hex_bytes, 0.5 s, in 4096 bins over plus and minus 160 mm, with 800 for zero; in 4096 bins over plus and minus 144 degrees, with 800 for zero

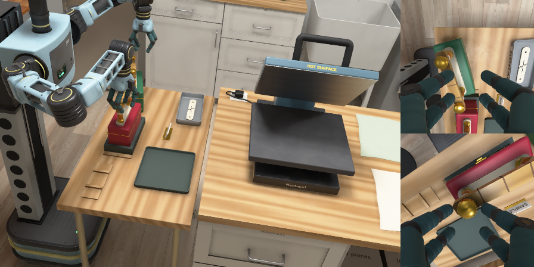R -207 882 1267, 0 100 0, 60 0 80, 36, tips 18 -26 131, 19 26 131, -19 25 131, -19 -26 131. L -175 829 1635, 0 100 0, 99 0 -13, 35, tips 18 26 131, 19 -25 131, -19 -25 131, -19 25 131. Base. Camera 1090, 5 61 79, 100 -9 0

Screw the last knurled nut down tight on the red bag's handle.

800800800800800800F468098C57E18006F47BC8006FB7C08009087C3800800800800800800B0D800800800800800800800800800800800800800800800
